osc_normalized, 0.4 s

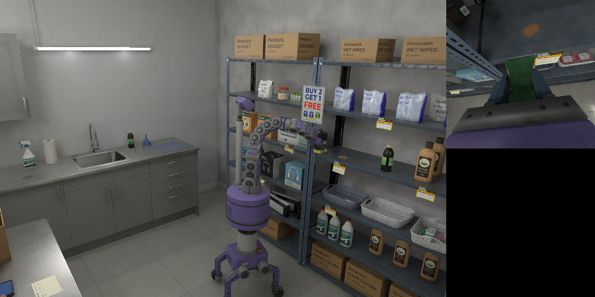R 569 -93 1262, 68 25 -69, 35 -94 0, 46. Base. Camera -903 -2147 2003, 29 91 -30, 95 -31 0

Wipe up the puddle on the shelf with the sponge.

[0.000, -0.004, 0.000, 0.004, 0.000, 0.000, 0.05, 0.383, -0.090, -0.063]
